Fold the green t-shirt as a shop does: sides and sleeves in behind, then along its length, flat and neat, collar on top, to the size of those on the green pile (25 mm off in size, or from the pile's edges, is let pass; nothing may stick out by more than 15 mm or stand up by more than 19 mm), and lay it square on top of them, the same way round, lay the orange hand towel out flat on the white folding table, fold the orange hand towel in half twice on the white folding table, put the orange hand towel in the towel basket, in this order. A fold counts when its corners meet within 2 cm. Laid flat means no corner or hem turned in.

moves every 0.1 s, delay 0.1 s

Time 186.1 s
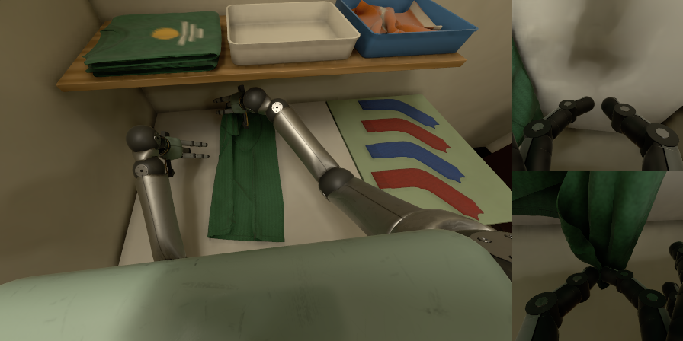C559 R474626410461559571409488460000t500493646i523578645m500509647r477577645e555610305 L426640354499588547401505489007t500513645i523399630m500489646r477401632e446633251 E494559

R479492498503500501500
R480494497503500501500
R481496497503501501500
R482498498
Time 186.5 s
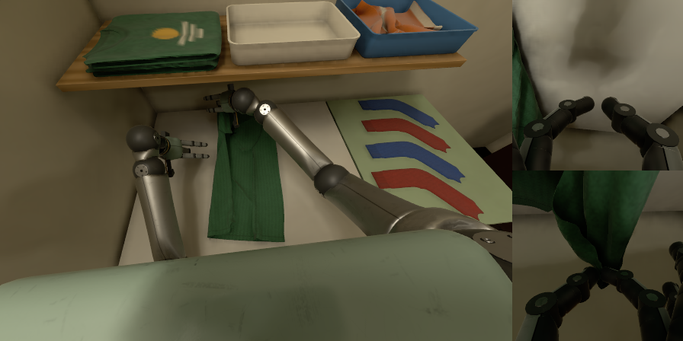C559 R465623409460555573409489459000t500493646i523578645m500509647r477577645e551609306 L426640354499588547401505489007t500513645i523399630m500489646r477401632e447633251 E494559

R483500498501500501500
R483503497
R484505498
R485506498
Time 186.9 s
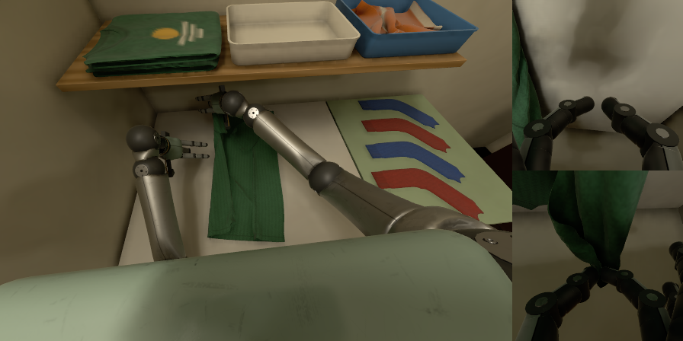C559 R458623409460554574409488459000t500493646i523578645m500509647r477577645e548607307 L426640354499588547401505489007t500513645i523399630m500489646r477401632e447633251 E494559

R486506498
R492504498
hold
hold
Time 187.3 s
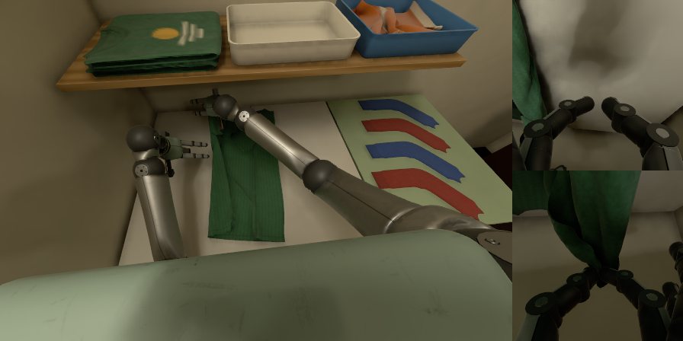C559 R452626409460554574409488459000t500493646i523578645m500509647r477577645e544606308 L426640354499588547401505489007t500513645i523399630m500489646r477401632e447633250 E494559

R501499499
hold
hold
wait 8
R507500499499500499500
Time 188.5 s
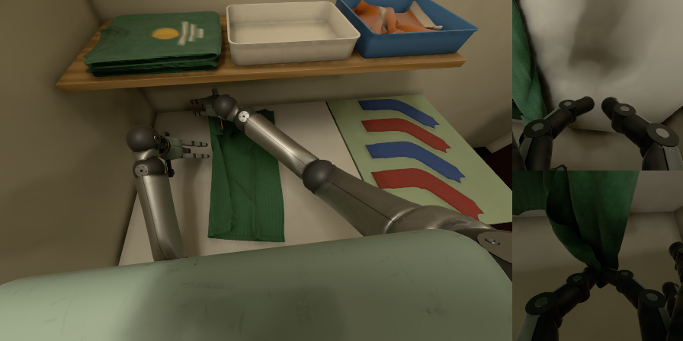C559 R452626409460554574409488459000t500493646i523578645m500509647r477577645e544606308 L426640354499588547401505489007t500513645i523399630m500489646r477401632e447633251 E494559

R513501500497500499500
R515501500497499499500 L501499499
R515502499497499499500
R516503500497500499500
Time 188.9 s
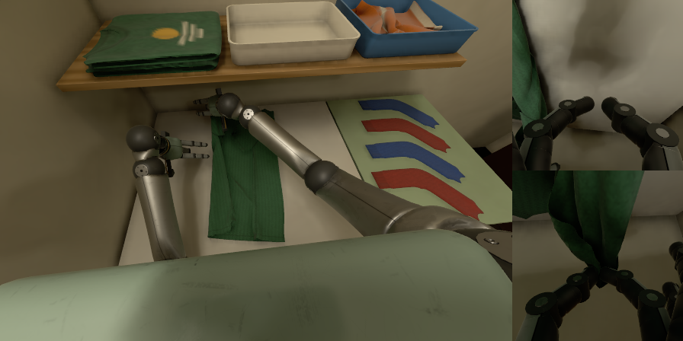C559 R457627409460557572410488459000t500493646i523578645m500509647r477577645e547607307 L426640354499588547401505489007t500513645i523399630m500489646r477401632e447633250 E494559

R516503500497500499500
R516504499497499499500
R516505499496499499500
R517505499496500498500
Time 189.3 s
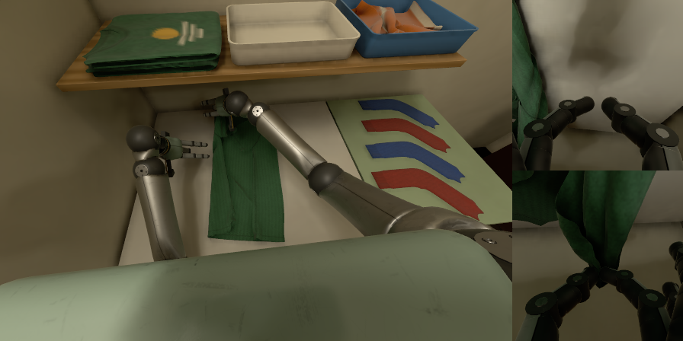C559 R463629409460560569410488459000t500493646i523578645m500509647r477577645e549608306 L426640354499588547401505489007t500513645i523399630m500489646r477401632e447633250 E494559

R517505499495500498500
R517507499494499498500
R518509499494499497500
R517510498494499497500
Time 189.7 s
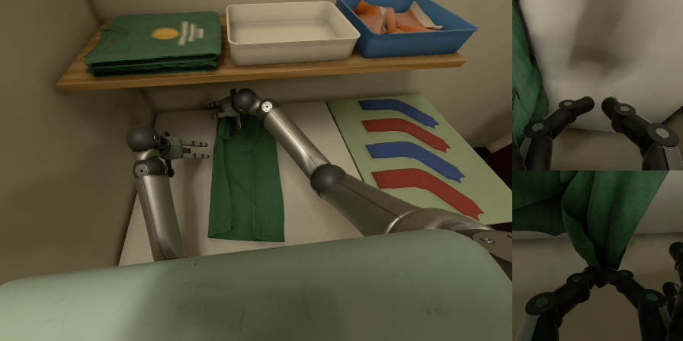C559 R470632409462566564410487459000t500493646i523578645m500509647r477577645e550609306 L426640354499588547401505489007t500513645i523399630m500489646r477401632e447633251 E494559

R517511498493499497500
R516511498493499497500
R514511498494499497500
R513511498493499497500
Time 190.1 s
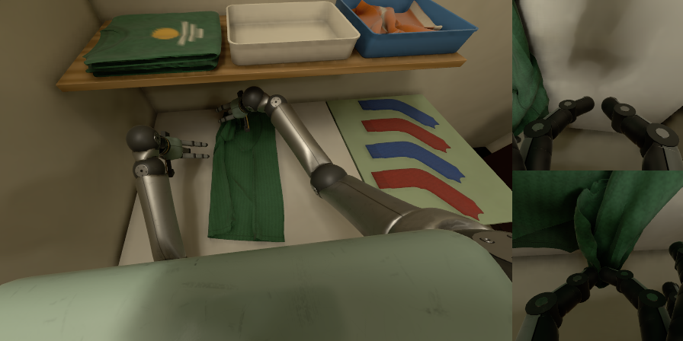C559 R478638408464575556410488459000t500493646i523578645m500509647r477577645e550609306 L426640354499588547401505489007t500513645i523399630m500489646r477401632e447633250 E494559

R513510499493500497500
R512509499493500497500
R511510498493499496500
R510510498493499497500
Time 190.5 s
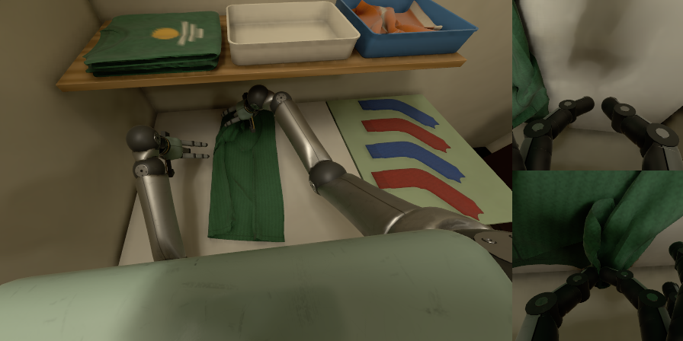C559 R483643408467581549409488460000t500493646i523578645m500509648r477577645e549607308 L426640354499588547401505489007t500513645i523399630m500489646r477401632e447633250 E494559

R510510499493499497500
R509509499493499497500
R508508498494499497500
R505504499
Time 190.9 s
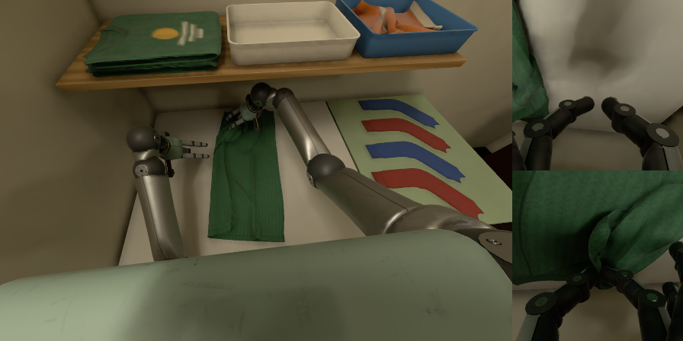C559 R487648407470587539410488459000t500493646i523578645m500509648r477577645e546603311 L426640354499588547401505489007t500513645i523399630m500489646r477401632e447633250 E494559

R502501499499500499500
hold
hold
R503500497
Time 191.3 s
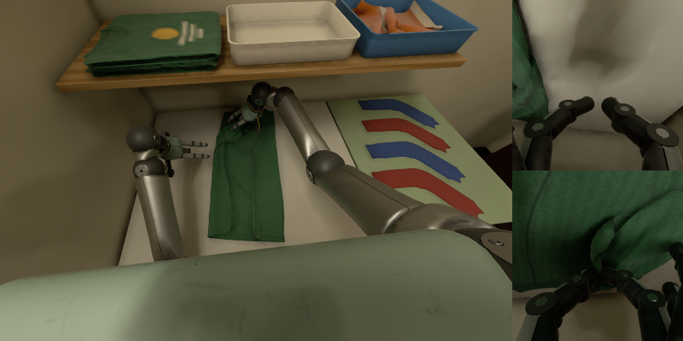C559 R488649407472589537409488459000t500493646i523578645m500509648r477577645e546601312 L426640354499588547401505489007t500513645i523399630m500489646r477401632e447633250 E494559

R506502496499500500500
R508504495
R508505495499500500500
R508506494498499499500
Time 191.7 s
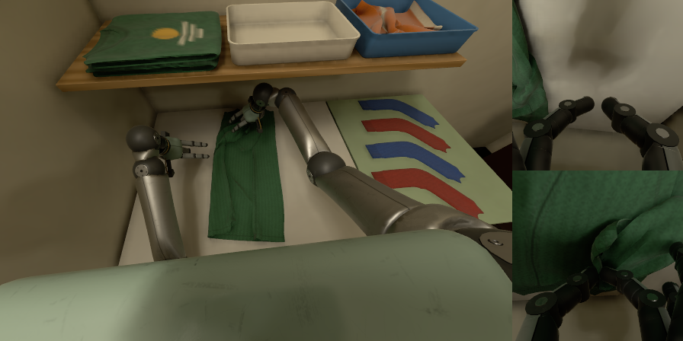C559 R490650406472589536409488460000t500493646i523578645m500509648r477577645e547603311 L426640354499588547401505489007t500513645i523399630m500489646r477401632e447633250 E494559

R508506495
R508506495
R507506494e502507494
R506505495
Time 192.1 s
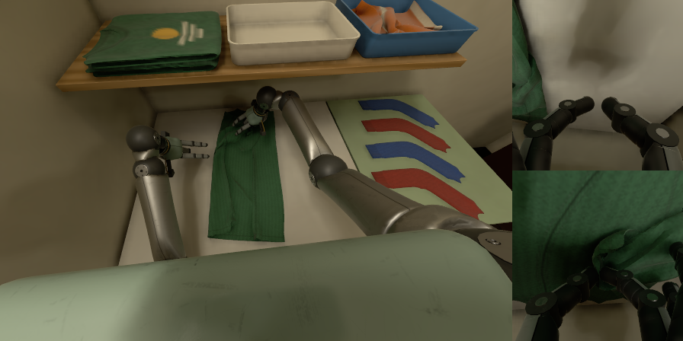C559 R494654404472590534410488459000t500493646i523578645m500509648r477577645e549605309 L426640354499588547401505489007t500513645i523399630m500489646r477401632e447633250 E494559

R505504496
R503502497
R501501498
hold
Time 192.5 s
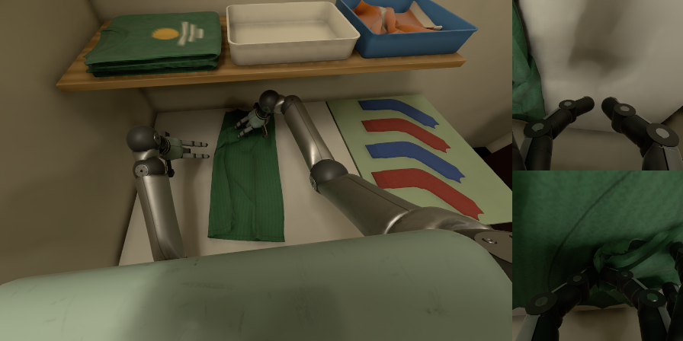C559 R496656403472590534410488459000t500493646i523578645m500509648r477577645e549607308 L426640354499588547401505489007t500513645i523399630m500489646r477401632e447633250 E494559

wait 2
Rt500534477m500453462r500501500
Rt500523485i500507496m500465476r500508496
Rt500502495i500517491m500490493r500514492
Rt500488499i500523485m500508499r500518489
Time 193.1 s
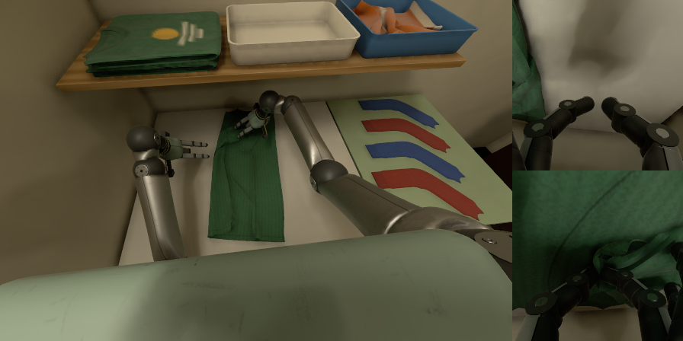C559 R496656403472590534410488459000t500492646i523581643m500509648r477581643e550607308 L426640354499588547401505489007t500513645i523399630m500489646r477401632e447633250 E494559

Rt500486499i500517489m500511499r500514491
Rt500485500i500510492m500513500r500510493
Rt500492501i500505496m500508501r500507494
Rt500497501m500502501r500506495
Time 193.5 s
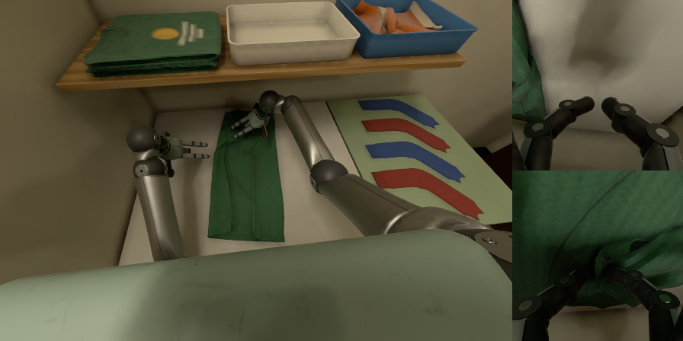C559 R496656403472590534410488459023t500479644i523601630m500520646r477598632e549607308 L426640354499588547401505489007t500513645i523399630m500489646r477401632e447633250 E494559

Rt500501500
Rt500501500
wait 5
Re506493507
Re512487512
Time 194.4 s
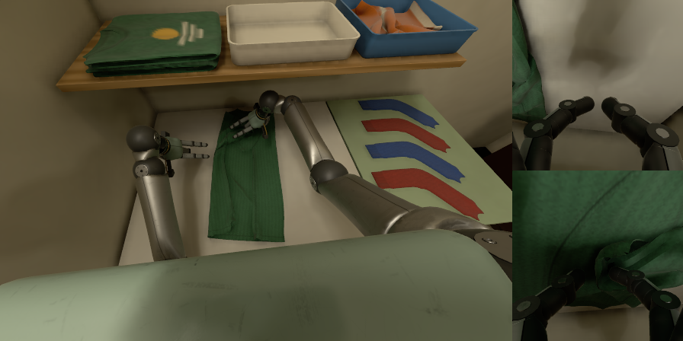C559 R496656403472590534410488459023t500479645i523603629m500519647r477602629e550606309 L426640354499588547401505489007t500513645i523399630m500489646r477401632e447633250 E494559

R502498500e514484514
Re513484513
Re512483513
Re511482513
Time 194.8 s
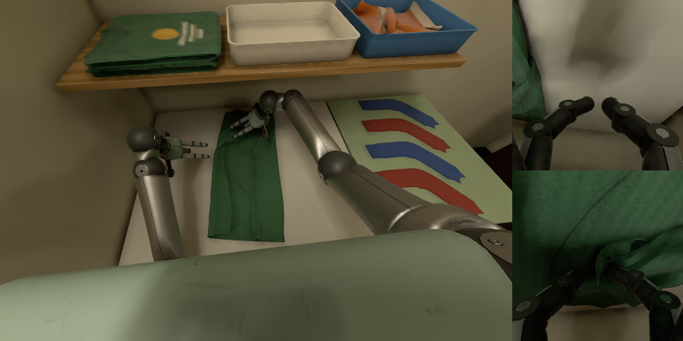C559 R496656403473590534410488459023t500479645i523603629m500519647r477602629e556600314 L426640354499588547401505489007t500513645i523399630m500489646r477401632e447633250 E494559

Re511482512
Re509482511
Re508482511
Re507482510
